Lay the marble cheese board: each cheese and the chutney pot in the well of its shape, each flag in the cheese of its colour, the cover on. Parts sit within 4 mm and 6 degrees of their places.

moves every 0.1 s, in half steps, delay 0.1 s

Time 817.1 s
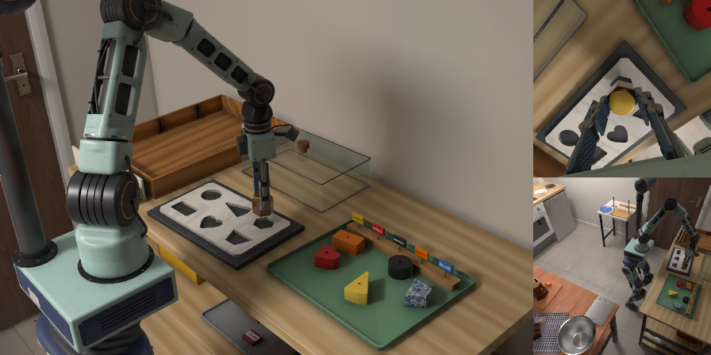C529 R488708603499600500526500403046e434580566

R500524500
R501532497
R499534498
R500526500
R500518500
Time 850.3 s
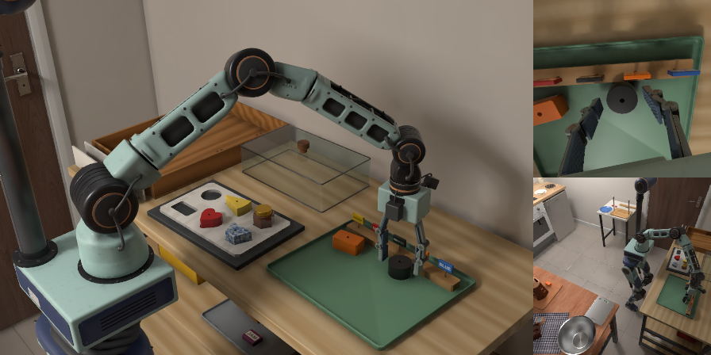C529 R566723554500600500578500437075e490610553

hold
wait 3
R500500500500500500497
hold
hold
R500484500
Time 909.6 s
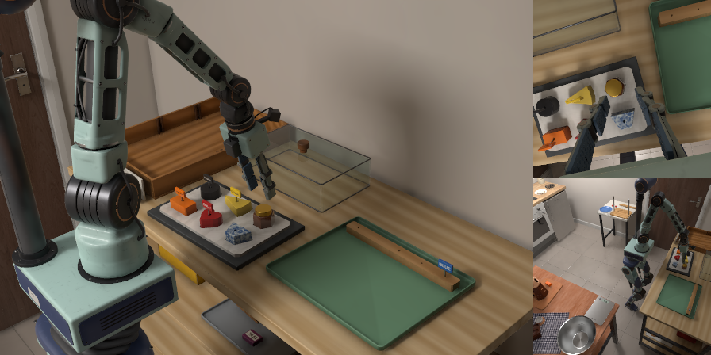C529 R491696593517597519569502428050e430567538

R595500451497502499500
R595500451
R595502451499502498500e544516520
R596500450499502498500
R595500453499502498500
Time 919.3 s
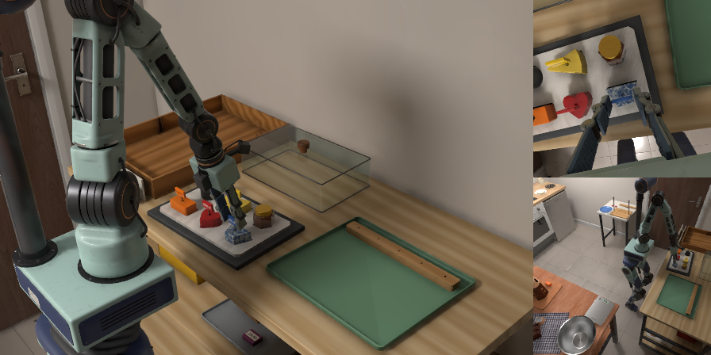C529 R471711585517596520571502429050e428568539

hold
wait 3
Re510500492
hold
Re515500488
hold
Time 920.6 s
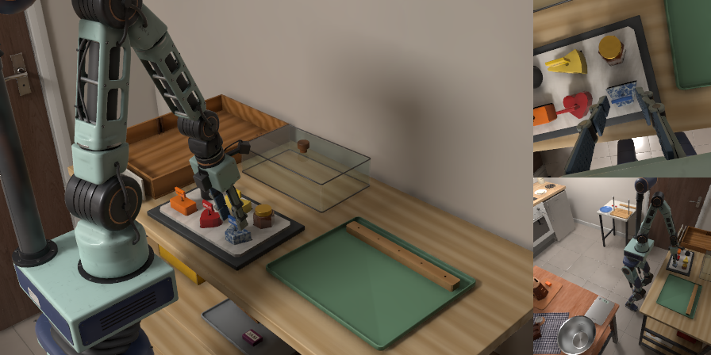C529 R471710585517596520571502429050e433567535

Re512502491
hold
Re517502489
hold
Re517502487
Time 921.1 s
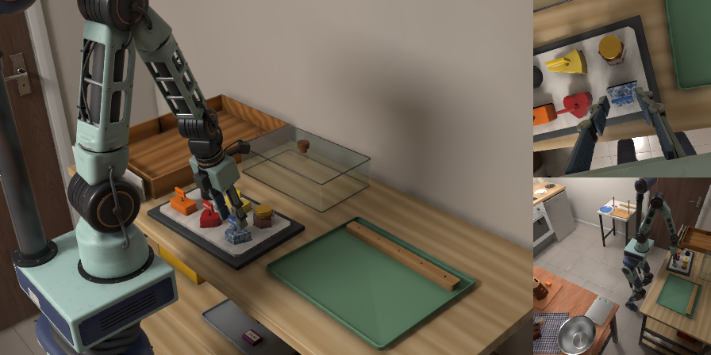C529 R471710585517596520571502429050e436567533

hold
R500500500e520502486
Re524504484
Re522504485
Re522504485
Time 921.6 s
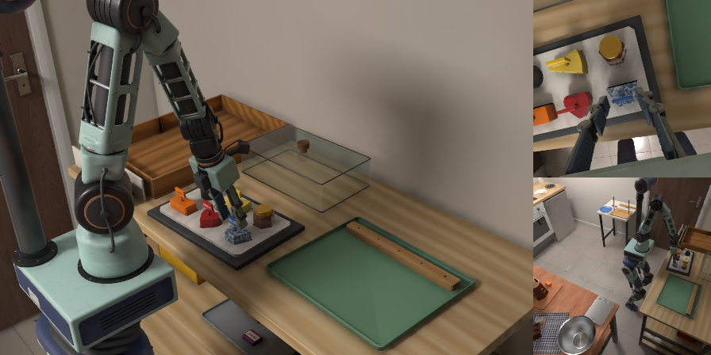C529 R471710585517596520571502429050e441568529

Re525506482
Re529508480
Re530508478
R500488500
R498474501
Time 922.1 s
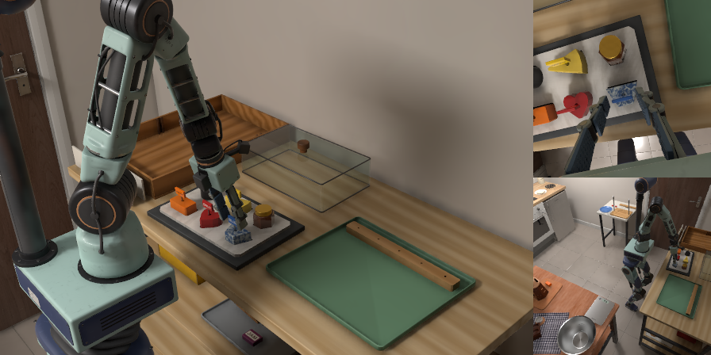C529 R471710585517596520571502429050e447569523

R495460504
R491452510
R475452525
R453460546
R439472558
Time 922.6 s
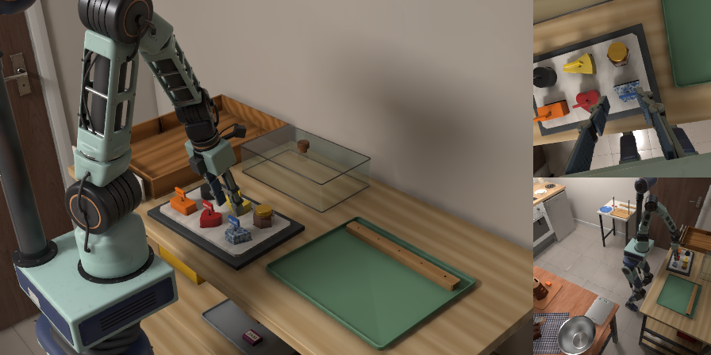C529 R468700588517596520571502429050e438567518

R439484558498500501500e485498534
R445492551e512504532
R447498552e537510531
R445502553e553514537
R442504556498500501500e550518552
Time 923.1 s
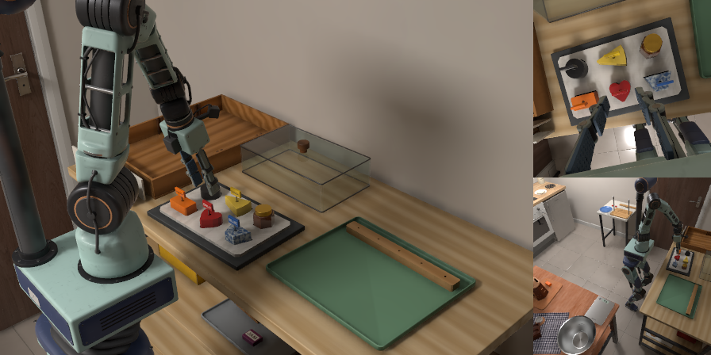C529 R451695604518597519570501429050e440568528

R438508560e540522564
R435512564e526524574
R445520551500498500500e512520570
R459524537e507520557
R476524520e508516538
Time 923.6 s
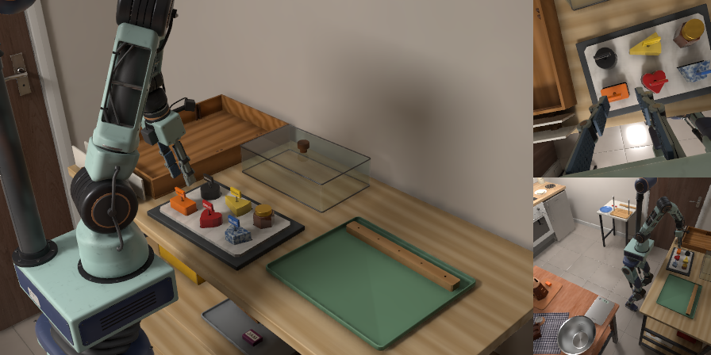C529 R437698618518597517570500429050e447573543

R491518505
R500510500
hold
R500500500500500500500
hold
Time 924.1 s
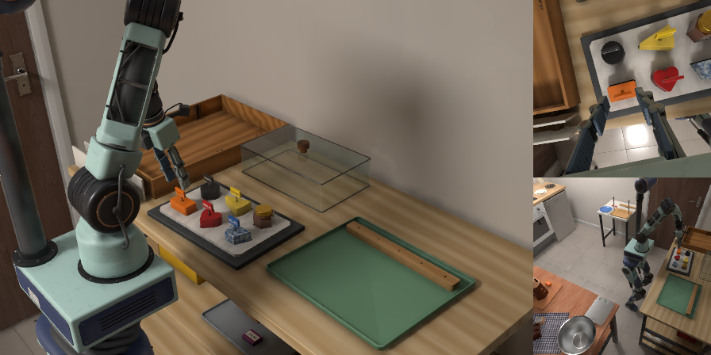C529 R434702621518597517571500429050e448575549

R500500500502500499500
R500506500505500496500
R500512500509500495500
R500516500512500491500
R500520500513500491500
R500522500512500493500
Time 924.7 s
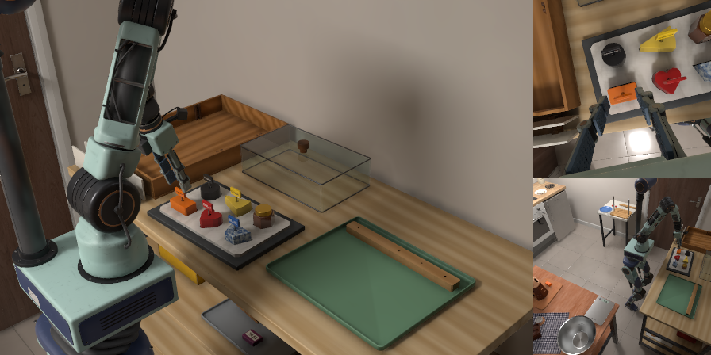C529 R434705621522595523571501429050e444574550

R500524500
R500522500
R500516500500500500481
hold
R499500498
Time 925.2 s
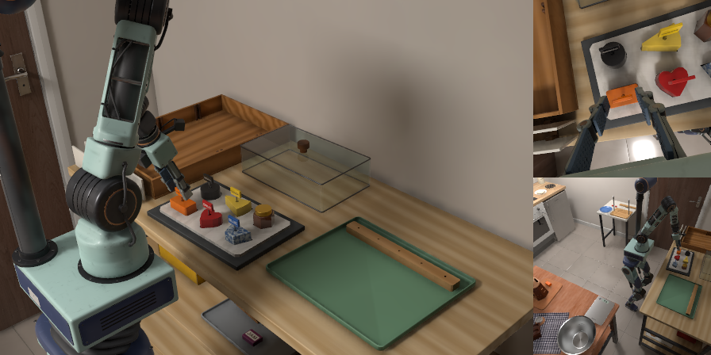C529 R434710621525593528571503429050e442575554

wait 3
R500500500500500500495
hold
hold
R501498502498500501500
R501494504496500501500
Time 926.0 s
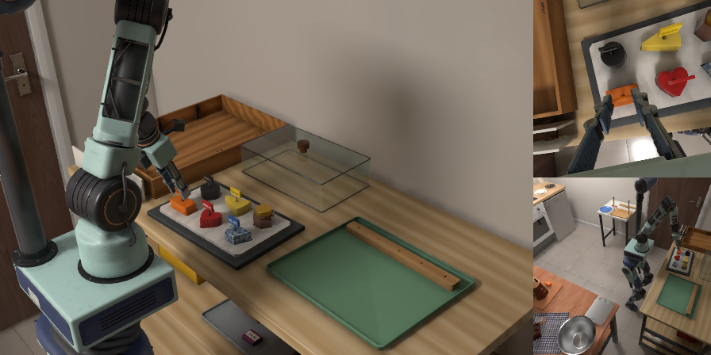C529 R434710621525593528571503429035e442575554

R504494505494500502500
R504494505493500503500
R504494505493500505500
R503492503493500505500
R501490504494500502500
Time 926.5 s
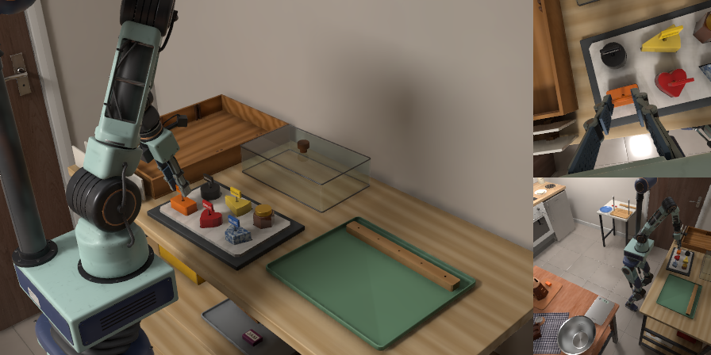C529 R435709622522595523570501429035e445576554

R501490502494500502500
R501486502
R500484500
R499484498
R498484501
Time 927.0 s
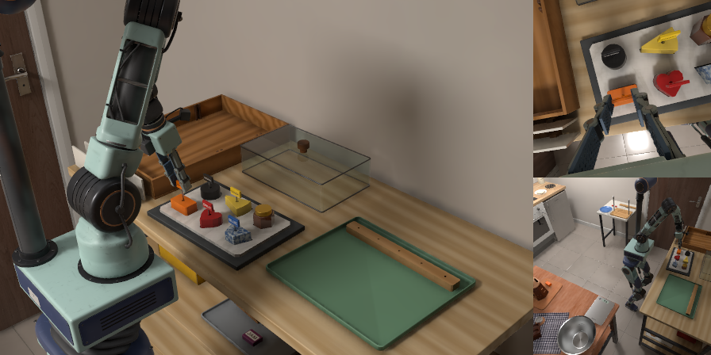C529 R435705622520596520571500429035e446575551

R500486500
R500488500
R500492500
hold
hold
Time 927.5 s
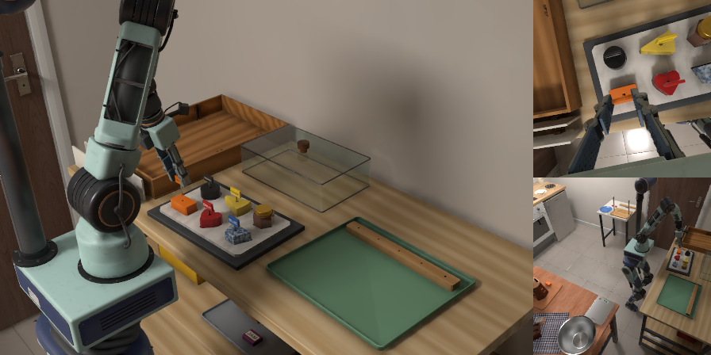C529 R435702622520596520571500429035e446574549

R500508500
R498516501
R498518501
R500520500
R499520498502502499500
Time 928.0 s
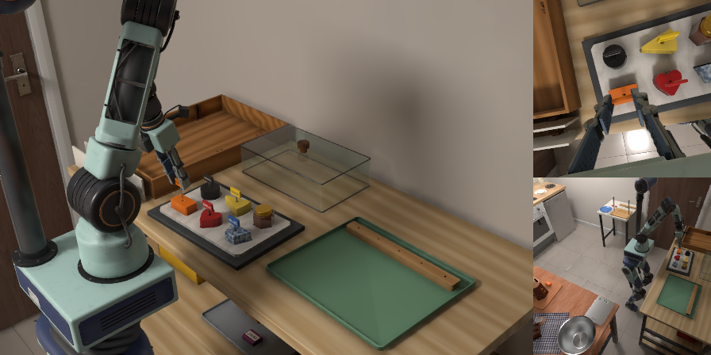C529 R435705622520596520571499429035e446576552

R499518498
R499516498499500498500
R500514500
R500508500
R499502498
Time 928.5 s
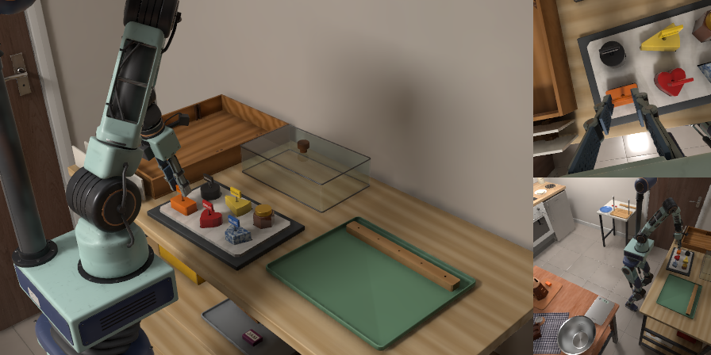C529 R435709622522596520570499429035e446577556

R499500498
R499502498
R500504500
R500504500
hold
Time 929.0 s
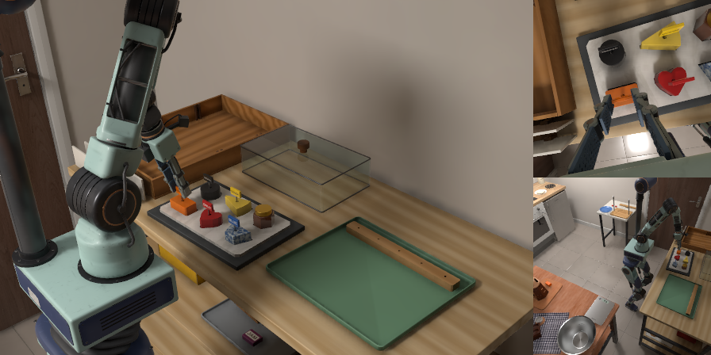C529 R435710622522596520570499429035e446577556

R500502500
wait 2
R500502500501500502515
hold
R500500500500500500500
hold
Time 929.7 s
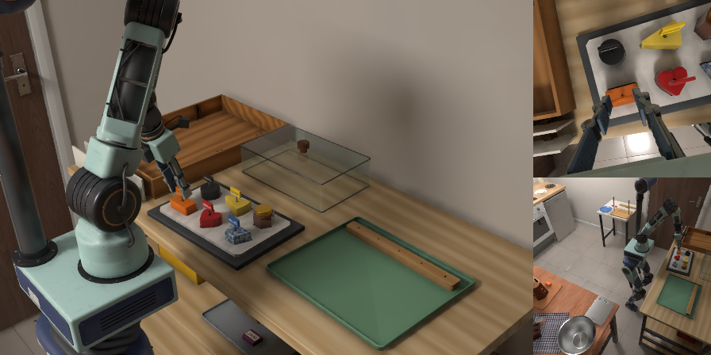C529 R435710622521596520570500429050e446577556

hold
hold
hold
R500502500501500497500
R500502500503500497500
R500500500503498497482
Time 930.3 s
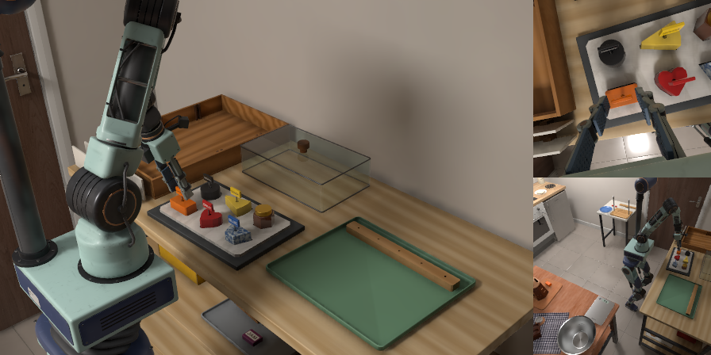C529 R435711622522595521570499429050e445577556

R500498500
hold
hold
hold
R500500500500502500494
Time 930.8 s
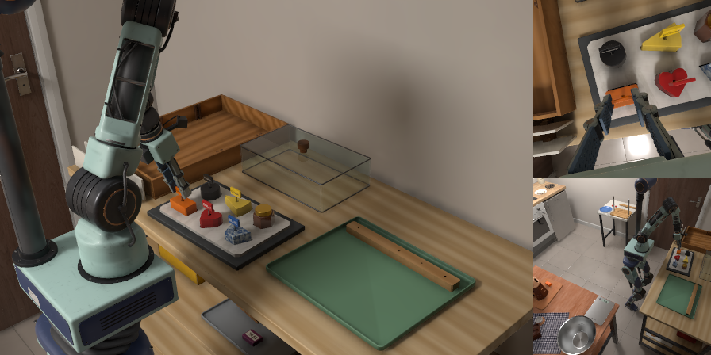C529 R435710622523595522571499429035e445577556

hold
hold
R500496500
R503494501498498501500
R503494501
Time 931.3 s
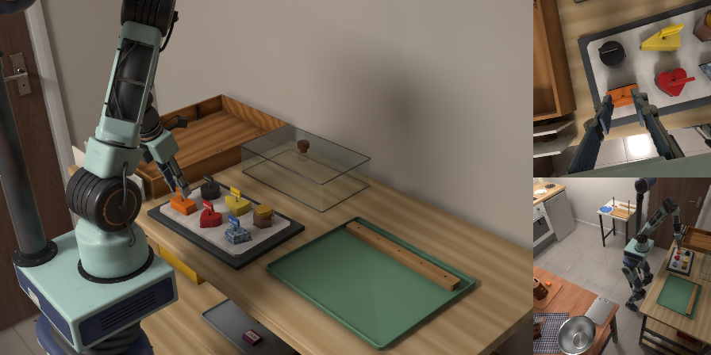C529 R435710622523595521570499429035e445577556

R501494504499498503500
R501492504
R503492501e510500494
R503490501498500501500e510500492
R500488500
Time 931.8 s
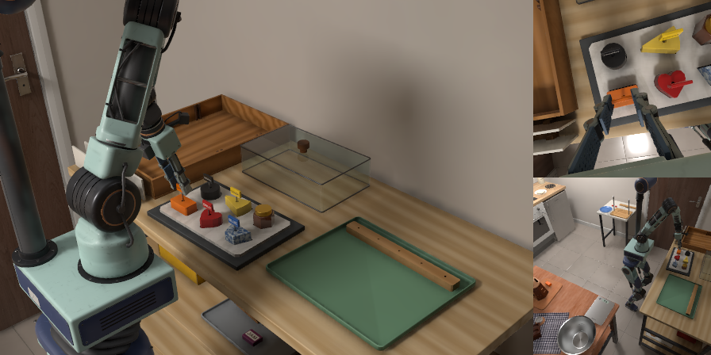C529 R435708622521596520571499430035e447577554

R498486501
R498486501
R500486500
R500486500
R500486500
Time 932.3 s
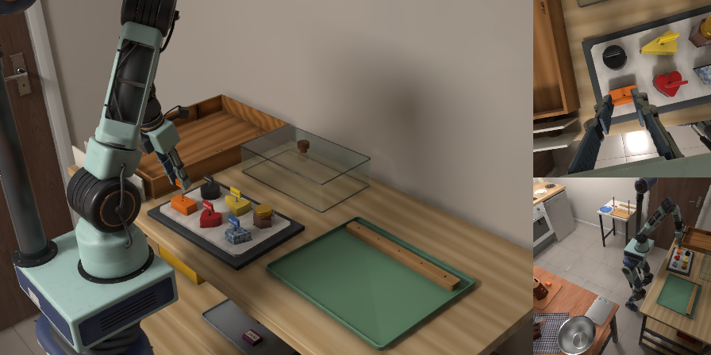C529 R435704622521596520571499430035e446575552

R500488500
R500492500
hold
hold
hold
R499508498503500501500
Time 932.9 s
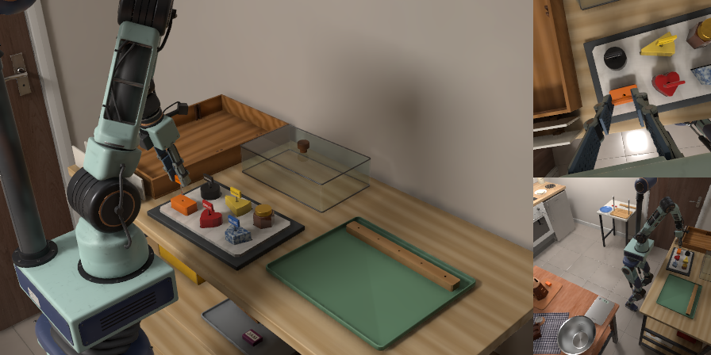C529 R435702622521596520571499430035e445574550

R499516498
R500518500502500499500
R500520500
R500520500
R502520499
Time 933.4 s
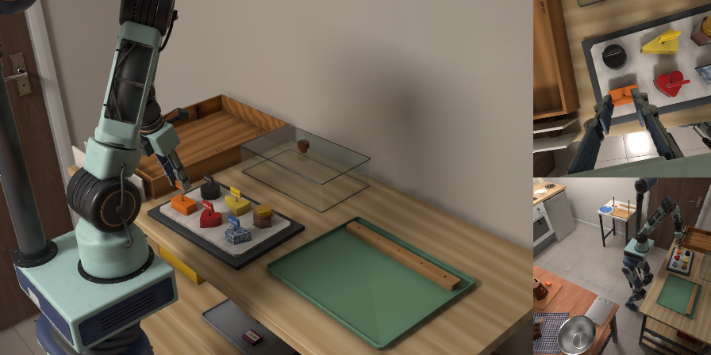C529 R435707622522595521571500430035e445576553

R500516500
R500512500
R497508499
hold
R499502498
